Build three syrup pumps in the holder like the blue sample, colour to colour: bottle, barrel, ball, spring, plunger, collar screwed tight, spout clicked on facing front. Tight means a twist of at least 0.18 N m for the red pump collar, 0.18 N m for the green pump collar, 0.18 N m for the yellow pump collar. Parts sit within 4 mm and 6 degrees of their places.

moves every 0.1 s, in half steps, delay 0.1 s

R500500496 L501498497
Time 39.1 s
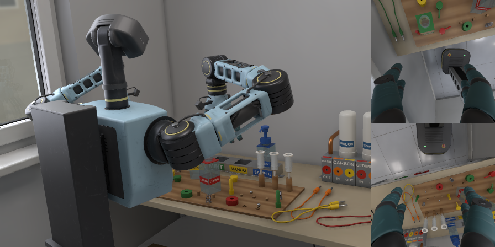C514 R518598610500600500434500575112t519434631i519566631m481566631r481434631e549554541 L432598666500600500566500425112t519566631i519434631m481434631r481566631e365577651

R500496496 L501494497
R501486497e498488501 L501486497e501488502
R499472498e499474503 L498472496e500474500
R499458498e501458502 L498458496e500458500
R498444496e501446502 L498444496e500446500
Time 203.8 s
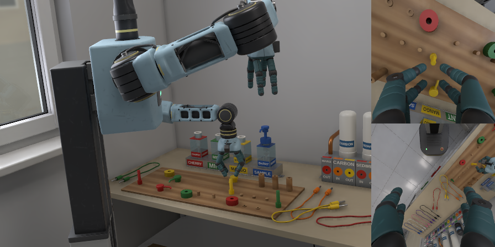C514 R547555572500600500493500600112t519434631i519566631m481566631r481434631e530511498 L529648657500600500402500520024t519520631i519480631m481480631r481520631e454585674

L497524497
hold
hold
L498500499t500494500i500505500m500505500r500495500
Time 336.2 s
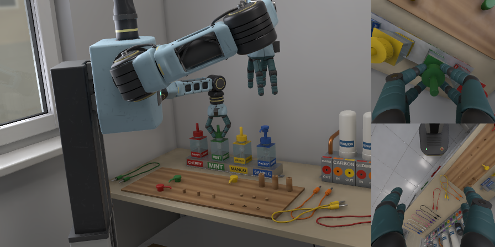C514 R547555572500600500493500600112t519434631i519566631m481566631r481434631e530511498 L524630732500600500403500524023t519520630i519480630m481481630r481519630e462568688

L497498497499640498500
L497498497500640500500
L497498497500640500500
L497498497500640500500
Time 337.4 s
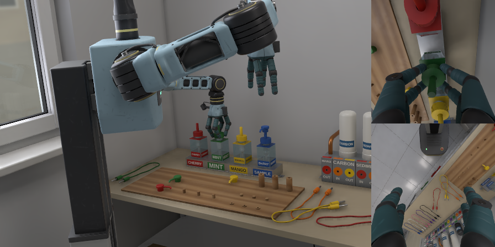C514 R547555572500600500493500600112t519434631i519566631m481566631r481434631e530511498 L524631732499600500573500569023t519520630i519480630m481481630r481519630e460560692

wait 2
Lt500497499i500506498m500504499r500494498
Lt500501500i500501500m500500499r500501500
Lt500502500i500498500m500498500r500502500
Lt500504500i500496500m500496500r500504500
L498498499t500504500i500496500m500495500r500504500
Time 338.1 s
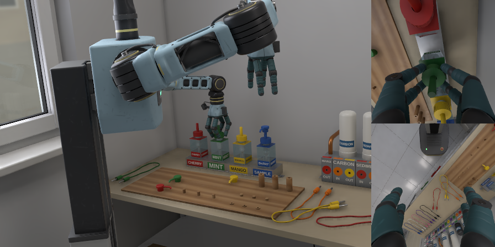C514 R547555572500600500493500600112t519434631i519566631m481566631r481434631e530511498 L524631732500600500574500567027t519522630i519479631m481480630r481521630e460560692

Lm500496500
Li500498500
Li500498500m500498500r500502500
L497498497500476500500t499501500i500498500m500498500r500502500
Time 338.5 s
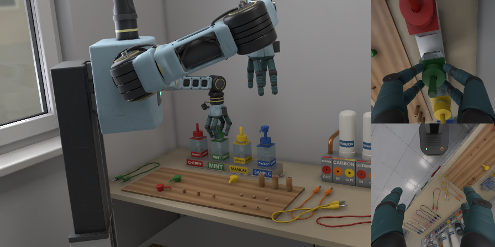C514 R547555572500600500493500600112t519434631i519566631m481566631r481434631e530511498 L524631732499600500574500567034t519525630i519475631m481476630r481524631e461560692

L497496497500432500500t499502501m500498501
L497496497500390500500r500502501
L497496497500366500500
L497498497500356500500i500499500m500499500
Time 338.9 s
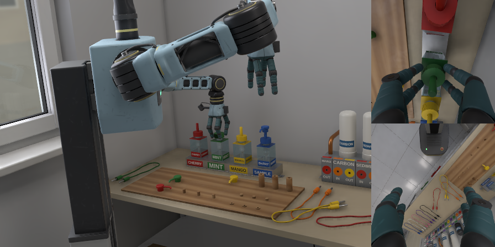C514 R547555572500600500493500600112t519434631i519566631m481566631r481434631e530511498 L524630732500600500544500590037t518527631i519474631m481474631r481526631e461561691

L497498497500352500500
L497498497501352502500
L497498497501352502500
L497498497501352502500
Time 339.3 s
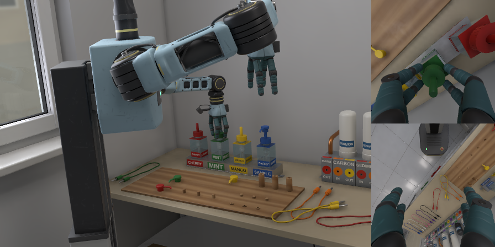C514 R547555572500600500493500600112t519434631i519566631m481566631r481434631e530511498 L524630732500600499466501594038t518527631i519473631m481473631r481527631e461564690

L497498497500350500500
L497498497500350500500
L498498499502350499500
L497498497501352502500
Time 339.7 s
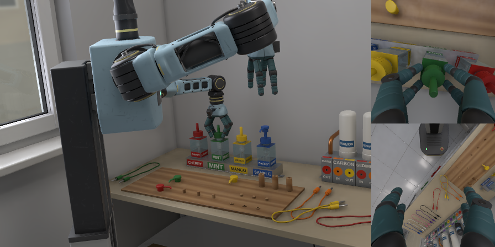C514 R547555572500600500493500600112t519434631i519566631m481566631r481434631e530511498 L524631732500600499408501538038t518527631i519473631m481473631r481527631e461567688

L497498497501352502500
L499498498500352500500
L499498496500352500500
L497498497502352499500
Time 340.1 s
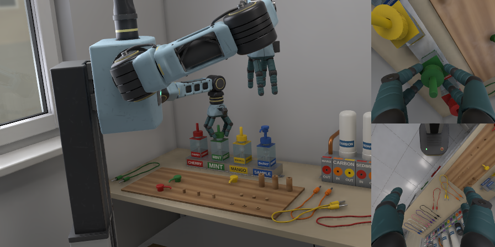C514 R547555572500600500493500600112t519434631i519566631m481566631r481434631e530511498 L524630732500600499409500458038t518527631i519473631m481473631r481527631e463571686

L497498497501352502500
L497498497501350502500
L499498498501350502500
L499498498502350501500
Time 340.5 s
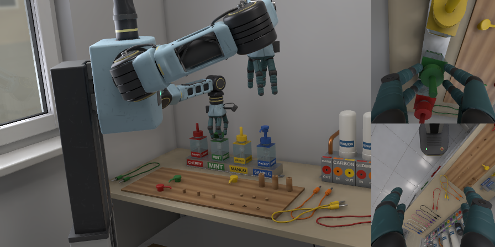C514 R547555572500600500493500600112t519434631i519566631m481566631r481434631e530511498 L524630732500600499469500405038t518527631i519473631m481473631r481527631e465575683

L499498496502352501500
L499498496502352499500
L497498497502352499500
L497498497500352500500
